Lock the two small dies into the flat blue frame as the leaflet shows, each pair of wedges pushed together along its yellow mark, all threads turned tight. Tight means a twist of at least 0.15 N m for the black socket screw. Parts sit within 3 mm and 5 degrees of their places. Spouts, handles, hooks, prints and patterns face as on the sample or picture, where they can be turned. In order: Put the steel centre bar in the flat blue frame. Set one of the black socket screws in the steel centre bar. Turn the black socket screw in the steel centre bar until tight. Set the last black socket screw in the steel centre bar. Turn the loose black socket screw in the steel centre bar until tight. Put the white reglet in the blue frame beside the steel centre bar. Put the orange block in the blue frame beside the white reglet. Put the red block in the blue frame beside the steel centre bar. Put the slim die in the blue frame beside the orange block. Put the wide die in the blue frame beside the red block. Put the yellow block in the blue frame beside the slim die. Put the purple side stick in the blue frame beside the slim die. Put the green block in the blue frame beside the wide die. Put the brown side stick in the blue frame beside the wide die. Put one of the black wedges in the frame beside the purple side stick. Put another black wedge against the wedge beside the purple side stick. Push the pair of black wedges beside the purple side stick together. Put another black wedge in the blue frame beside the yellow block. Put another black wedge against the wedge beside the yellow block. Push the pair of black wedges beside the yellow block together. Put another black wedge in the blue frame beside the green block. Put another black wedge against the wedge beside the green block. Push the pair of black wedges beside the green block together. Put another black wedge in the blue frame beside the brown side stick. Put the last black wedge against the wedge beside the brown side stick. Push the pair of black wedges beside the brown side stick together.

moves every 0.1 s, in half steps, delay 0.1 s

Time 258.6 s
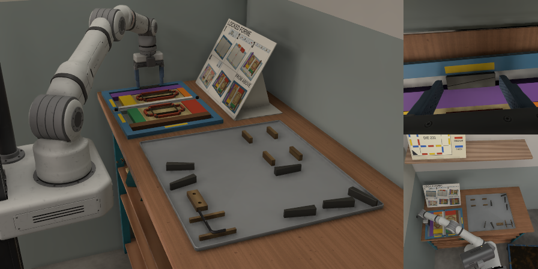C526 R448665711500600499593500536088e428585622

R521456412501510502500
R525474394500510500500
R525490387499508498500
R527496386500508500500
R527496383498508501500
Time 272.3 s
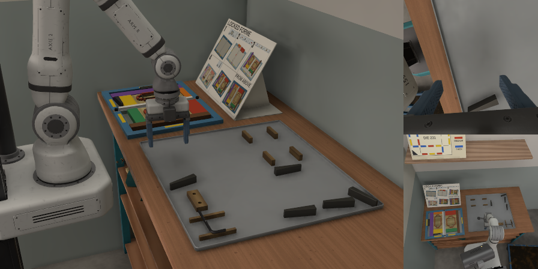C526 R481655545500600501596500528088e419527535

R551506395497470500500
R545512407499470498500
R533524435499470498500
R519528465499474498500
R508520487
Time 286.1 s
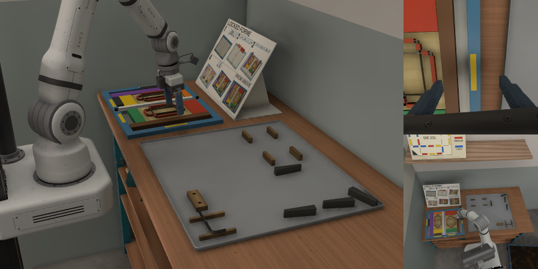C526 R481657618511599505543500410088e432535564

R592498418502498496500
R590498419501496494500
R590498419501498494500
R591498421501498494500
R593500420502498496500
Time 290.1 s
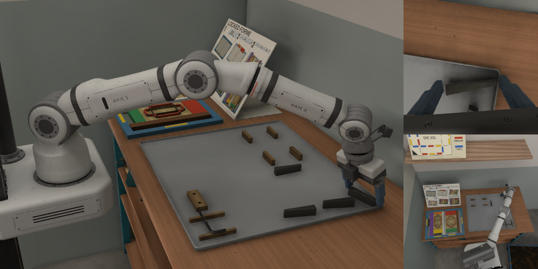C526 R605671509528594519555500417088e500593515

hold
R500498500
R500498500500500500487
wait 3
R500496500
R500476500500500500492
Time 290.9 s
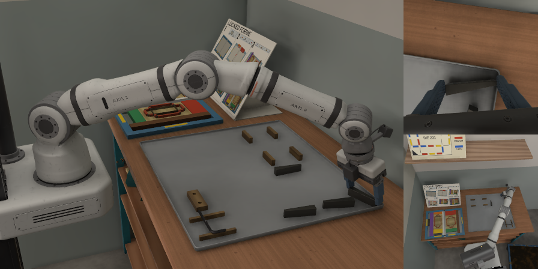C526 R605670509528594519555500417080e500593515

R497450502
R485424510
R470420524500502500504
R445438544500504500500
R421468561
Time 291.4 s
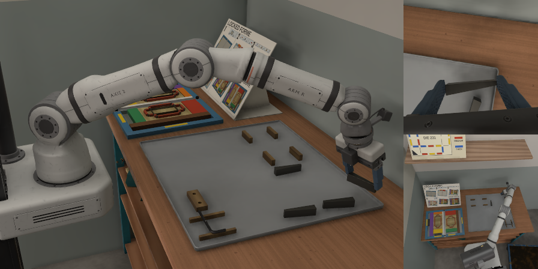C526 R603658511529594519555500416079e496583517

R406490569500502500500
R405496570500502500500
R405500570
R406500571500504503500
R408498570
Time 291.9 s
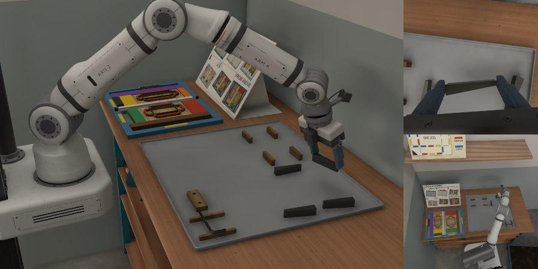C526 R581654528530594518553499415079e481559525

R408498570501504502500
R408498570
R408498570500502500500
R408498570500502500500
R408500570
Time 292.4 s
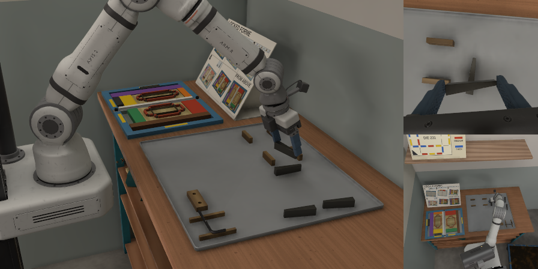C526 R558654545530594517550500413079e465545534

R408500570501504502500
R408498570
R408498570500504503500
R408498570
R409500569500502500500
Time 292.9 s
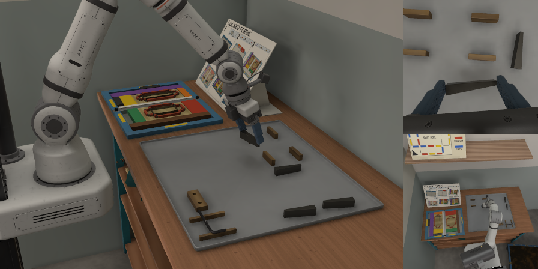C526 R533654565530594516547500412079e447535542

R409498569500502500500
R408498570500502500500
R408498570501502502500
R408500570501504502500
R409500569
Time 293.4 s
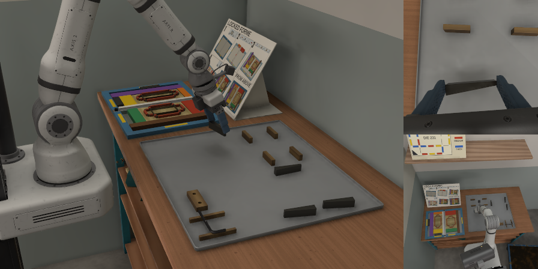C526 R510654583531594515545500411079e434531547

R409498572500504500500
R408498570
R408498570500502500500
R409500569500502500500
R410500571500504500500
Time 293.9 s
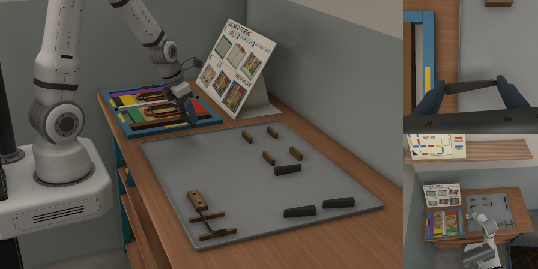C526 R487654601531594514543499410079e424529550

R409500572501504502500
R409500572501504502500
R409500572
R408500570500502500500
R409500572500504500500
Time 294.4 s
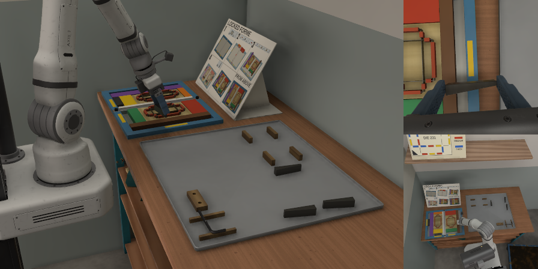C526 R464654619532594514540500409079e418530556

R409502572
R410506571501502502500
R414514568501502502500
R422526563501504502500
R447538543
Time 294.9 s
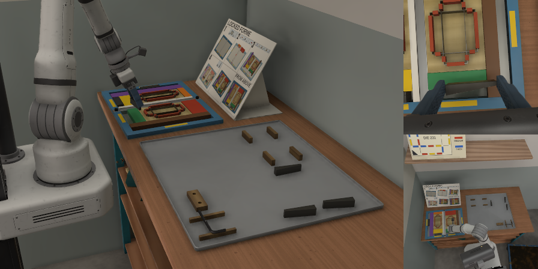C526 R443656634532594513538500408079e413532565

R473540521
R493526505500502500500
R498510501
hold
hold
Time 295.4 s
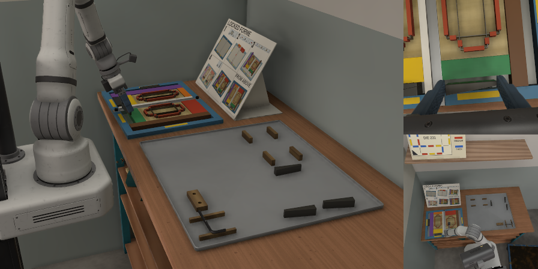C526 R436663640532594512536500407079e411536575

hold
hold
R502506499
R503514500
R501518502
R500516500
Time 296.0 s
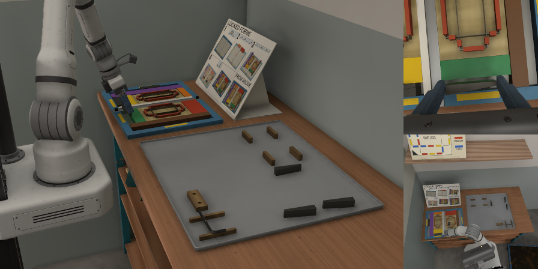C526 R436665640532594512536500407079e412536577

R499516498
R499518498
R500518500
R501514502
R506510501
